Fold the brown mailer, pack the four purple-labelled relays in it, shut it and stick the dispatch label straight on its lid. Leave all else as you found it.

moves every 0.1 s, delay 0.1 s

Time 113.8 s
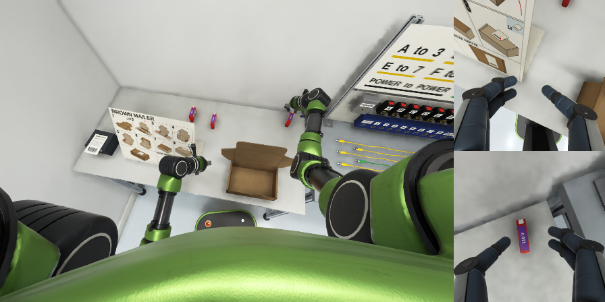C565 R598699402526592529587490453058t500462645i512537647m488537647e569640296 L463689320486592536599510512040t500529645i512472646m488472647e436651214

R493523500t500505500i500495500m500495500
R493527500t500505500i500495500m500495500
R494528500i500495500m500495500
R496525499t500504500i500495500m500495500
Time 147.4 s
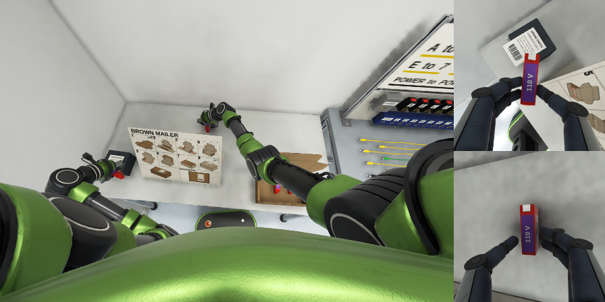C565 R471714392482595527598520496034t500474646i512525647m488526647e530637300 L376677308474593527572500569017t500517644i512483646m488483646e447655237

Rt500506500i500494500m500494500
Rt500506500i500494500m500494500
Rt500506500i500494500m500494500
Rt500501499i500499499m500494499
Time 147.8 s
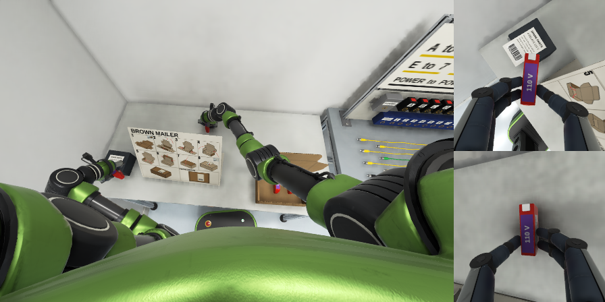C565 R470714392482595527598520496021t500481646i512519647m488519647e530637300 L376677308474593527572500569017t500517644i512483646m488483646e447655238

Rt500507497i500494497m500495498
Rt500513494i500489495m500491496
Rt500518492i500486495m500488495
Rt500517493
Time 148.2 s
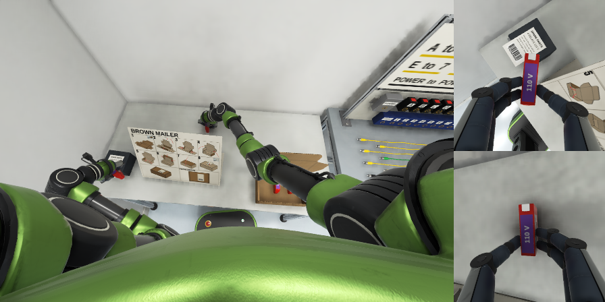C565 R471714392482595527598520496019t500482645i512517647m488517647e530637300 L376677308474593527572500569017t500517644i512483646m488483646e447655238

hold
Rt500515494i500486495
hold
R501498499 Lt500488496
hold
